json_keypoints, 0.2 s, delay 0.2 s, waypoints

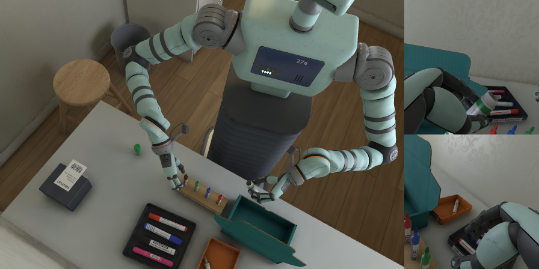R 412 -217 174, -2 48 -88, 98 20 9, 36, tips 12 15 105, 18 63 106, 4 64 105. L 399 3 218, 0 -85 -53, -100 0 0, 16, tips 12 -24 105, 17 -52 106, 3 -53 105. Base. Camera 765 -156 1181, -46 -3 -89, -24 97 9
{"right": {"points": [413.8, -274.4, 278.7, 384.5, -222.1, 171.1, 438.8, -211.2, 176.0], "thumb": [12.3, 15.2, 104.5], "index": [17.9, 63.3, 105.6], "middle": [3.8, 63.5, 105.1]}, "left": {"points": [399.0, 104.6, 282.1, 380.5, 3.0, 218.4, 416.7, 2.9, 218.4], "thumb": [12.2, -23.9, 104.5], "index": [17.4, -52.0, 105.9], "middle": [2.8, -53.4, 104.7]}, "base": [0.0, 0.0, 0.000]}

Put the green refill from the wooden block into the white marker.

{"right": {"points": [404.1, -266.2, 256.9, 370.6, -205.1, 155.3, 426.2, -199.6, 155.6], "thumb": [12.4, 14.9, 104.5], "index": [17.9, 63.4, 105.5], "middle": [3.8, 63.6, 105.0]}, "left": {"points": [398.0, 104.9, 281.7, 388.4, 3.0, 218.2, 408.7, 3.1, 218.2], "thumb": [14.8, -41.9, 98.6], "index": [17.2, -36.5, 100.2], "middle": [3.1, -49.7, 103.2]}, "base": [0.0, 0.2, 0.000]}
